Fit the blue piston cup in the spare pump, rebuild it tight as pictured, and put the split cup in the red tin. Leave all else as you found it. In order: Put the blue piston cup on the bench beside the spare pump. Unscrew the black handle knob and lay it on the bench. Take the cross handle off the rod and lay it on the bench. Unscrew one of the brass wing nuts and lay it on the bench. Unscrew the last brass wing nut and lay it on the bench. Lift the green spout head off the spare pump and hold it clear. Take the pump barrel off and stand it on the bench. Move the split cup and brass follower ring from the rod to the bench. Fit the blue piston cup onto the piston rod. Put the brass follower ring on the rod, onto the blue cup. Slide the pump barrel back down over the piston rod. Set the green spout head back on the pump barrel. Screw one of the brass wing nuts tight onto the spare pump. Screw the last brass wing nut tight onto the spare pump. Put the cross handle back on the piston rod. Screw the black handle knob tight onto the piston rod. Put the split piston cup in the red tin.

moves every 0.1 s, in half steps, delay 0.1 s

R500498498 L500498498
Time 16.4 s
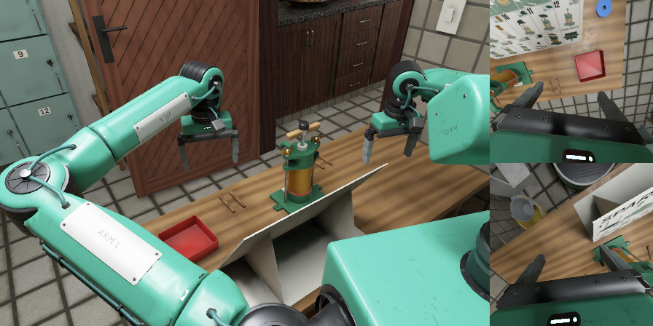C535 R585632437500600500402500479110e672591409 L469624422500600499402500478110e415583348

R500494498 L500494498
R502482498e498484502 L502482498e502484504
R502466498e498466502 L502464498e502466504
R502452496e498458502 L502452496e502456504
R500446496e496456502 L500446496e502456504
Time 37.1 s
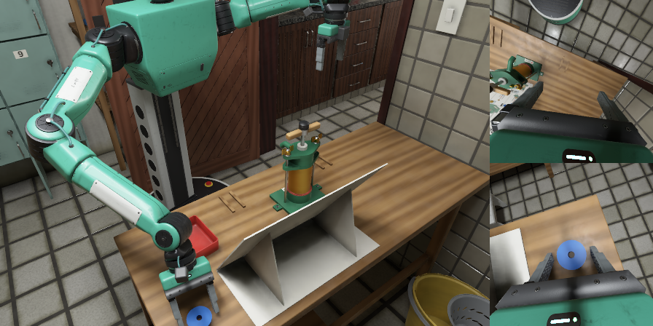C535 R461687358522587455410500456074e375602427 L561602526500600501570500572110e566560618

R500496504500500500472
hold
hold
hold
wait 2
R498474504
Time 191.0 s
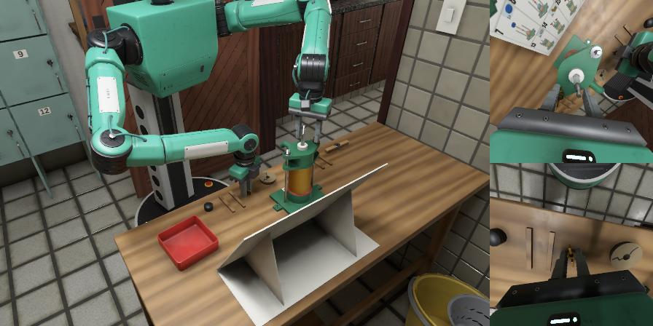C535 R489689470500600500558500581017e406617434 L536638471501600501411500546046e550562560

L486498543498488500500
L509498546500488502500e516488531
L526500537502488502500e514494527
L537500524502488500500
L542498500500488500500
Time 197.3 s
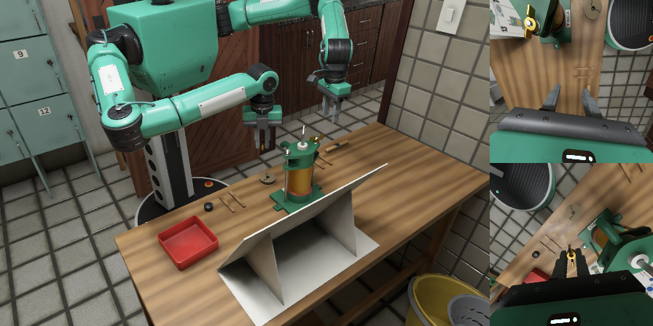C535 R505641469500600500600500492017e419601434 L561639502501600500462500593044e564563592

R552428457498552500500 L536566568500488500500
R550434459500550500500 L536566568500490500500
R542456465500542500500 L536568568500490500500
R532478472498534498500 L536568568500488500500
R517496483498518498500 L534566568500488500500
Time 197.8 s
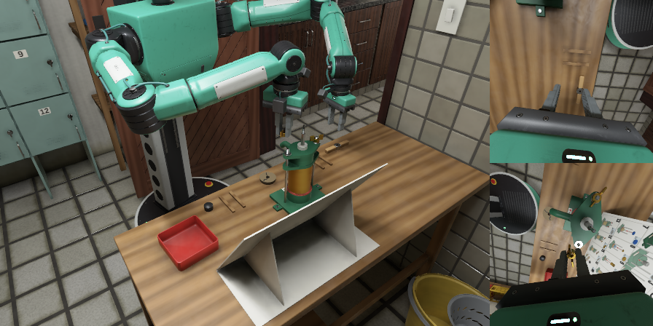C535 R519625458500600500584500446017e431590438 L573660523500600500451500587044e568573611

R504502494 L534566566500490500500
R498504500500500500500 L529564556500490500500
R496504500 L523562545502492500500e501524514
R496504500 L511548525
L503532510500498498500
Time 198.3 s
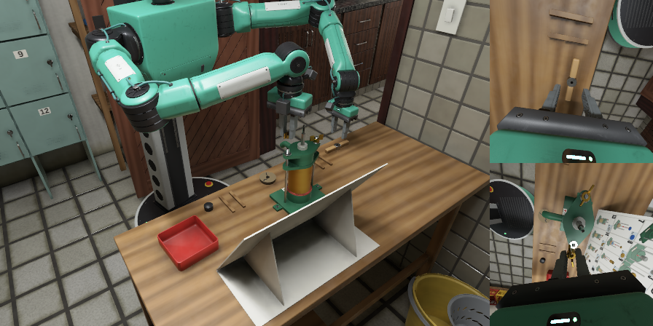C535 R520626457500600500583500444017e431590438 L580678537500600501445499583044e568581619

R496502500 L498516502
hold
R496500500
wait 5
R496498500 L498496498
R494498498
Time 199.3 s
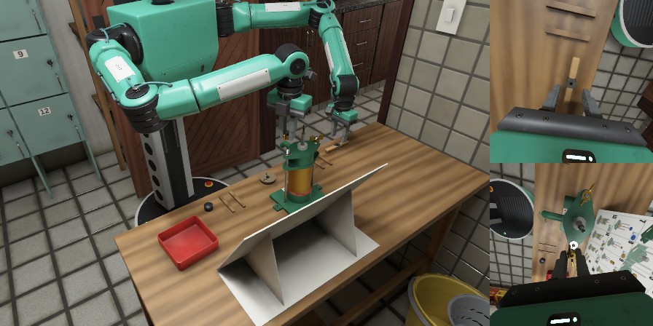C535 R520626457500600500583500444017e431591438 L581680537500600500444500583044e568582619

hold
hold
hold
R498500500
R498504498
R498508496
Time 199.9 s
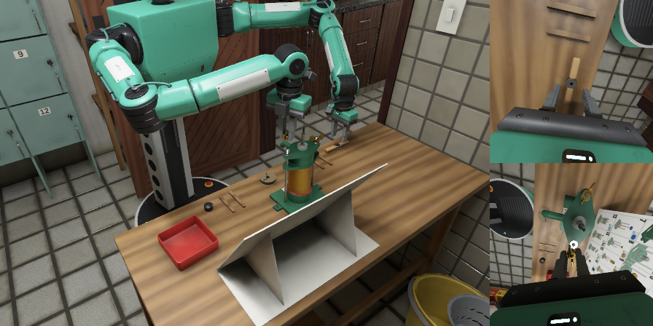C535 R520627457500600500583500444017e431591438 L581680537500600500444500583044e568582619

R498508494
R500508494
R500508496
R498508498
R498508498
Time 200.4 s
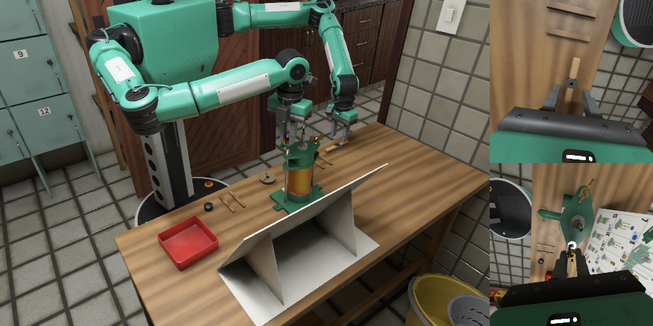C535 R520630455500600500583500444017e430592438 L581680537500600500444500583044e568582619

R496508498
R496508500
R496510500
R498510500
R498508500
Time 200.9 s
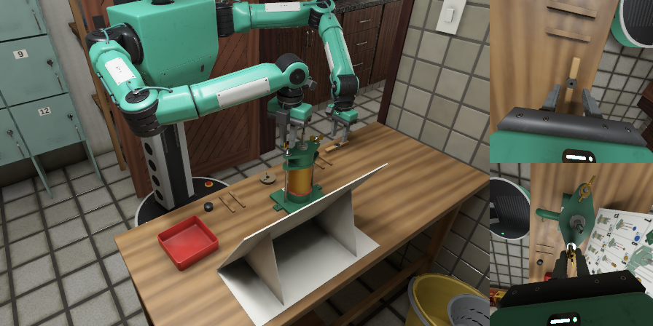C535 R520632455500600500583500444017e430593438 L581680537500600500444500583044e568582619

R496508500
R496508500
R498508500
R496510500
R496510500
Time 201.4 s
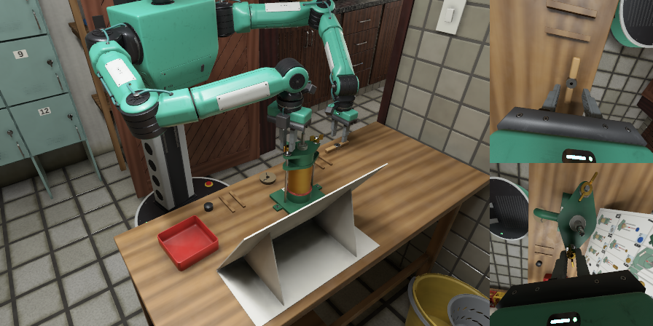C535 R520635455500600500583500444017e430595438 L581680537500600500444500583044e568582619

R496506500
R496502500
hold
hold
R496498500500516500500 L496514500500502500500
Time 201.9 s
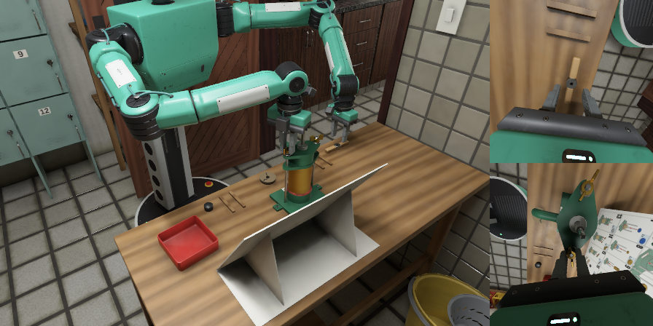C535 R520637455500600500583500444017e430596438 L581680537500600500444500583044e568582619

R496498500500534500500 L494532498500504500500
R496498500500556500500 L494538498
R496498500500576500500 L496534498500502500500
R496498500500584500500 L496528498
R496498500500578500529 L498522500500500500471
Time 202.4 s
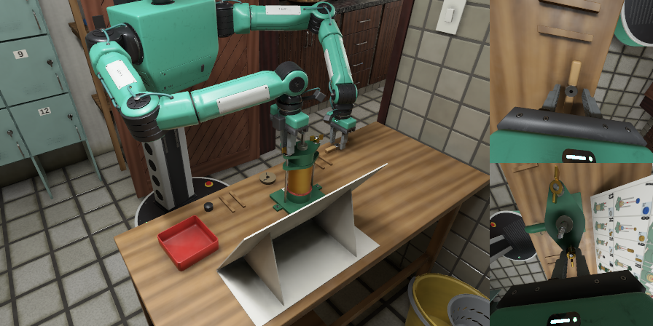C535 R520637455500600500546500411017e430597438 L580689536500600500446500584044e568586616

R496498500500548500500 L498512502
R498498500500518500500
R498498500 L496500500
hold
hold
R494490508
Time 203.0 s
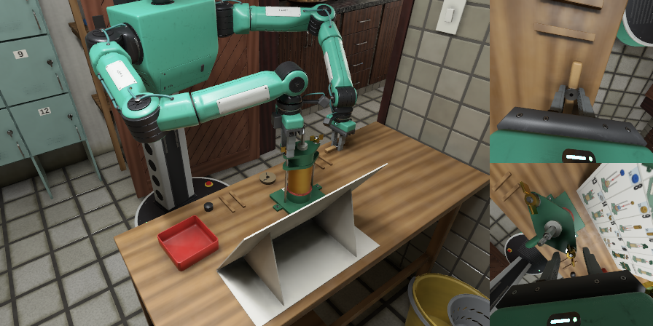C535 R520637455500600499518500402046e430598439 L580691537500600500446500584025e568587616

R491482515500498498500
R473486512500494498500
R456494509500490500500
R459498522502488500500
R476498537502488500500
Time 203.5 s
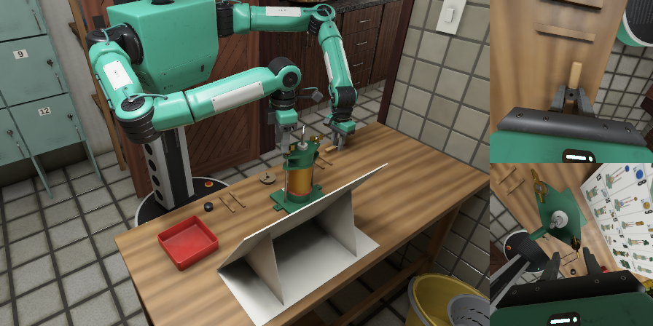C535 R515635458501600499522499402046e426597436 L580691537500600500446500584025e568587615

R502500540500488502500
R524500535500488502500
R537498524500488500500
R543498510500486498500
R537498488500486498500
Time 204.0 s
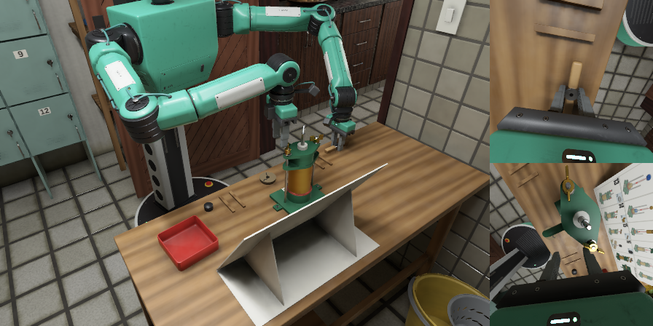C535 R518635466500600500534500406046e432597440 L580691536500600500446500584025e568587615

R522500467500488500500
R497500456500488500500
R475500455500488498500
R458500464500488498500
R449500477500488500500
